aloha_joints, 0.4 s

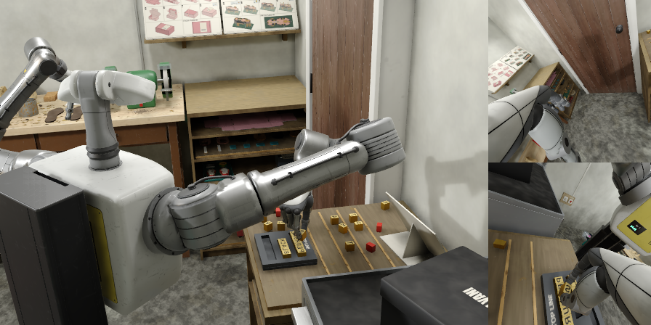R joints 94 54 -103 93 -54 88 43, 502 -179 89, 10 0 -100, -99 -8 -10, 6, tips 16 35 134, 18 67 135, 7 48 68, -11 46 61. L joints -16 82 64 124 95 -100 25, 381 557 338, 0 0 -100, -100 0 0, 104, tips 9 10 133, 25 -112 135, 6 -113 135, -11 -113 131. Torso joints 686. Camera -527 -882 823, 70 60 -39, 64 -77 -5
[-0.280, 1.434, 1.116, 2.168, 1.666, -1.754, 0.438, 1.00, 0.009, 0.010, 0.133, 0.025, -0.112, 0.135, 0.006, -0.113, 0.135, -0.011, -0.113, 0.131, 1.645, 0.939, -1.799, 1.622, -0.944, 1.537, 0.744, 0.06, 0.016, 0.035, 0.134, 0.018, 0.067, 0.135, 0.007, 0.048, 0.068, -0.011, 0.046, 0.061, 0.686]

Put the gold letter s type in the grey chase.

[-0.281, 1.434, 1.115, 2.168, 1.665, -1.753, 0.437, 1.00, 0.009, 0.010, 0.133, 0.025, -0.112, 0.135, 0.006, -0.113, 0.135, -0.011, -0.113, 0.131, 1.649, 1.061, -1.824, 1.897, -0.890, 1.142, 1.352, 0.00, 0.019, 0.056, 0.127, 0.021, 0.047, 0.128, 0.007, 0.049, 0.068, -0.011, 0.046, 0.060, 0.686]
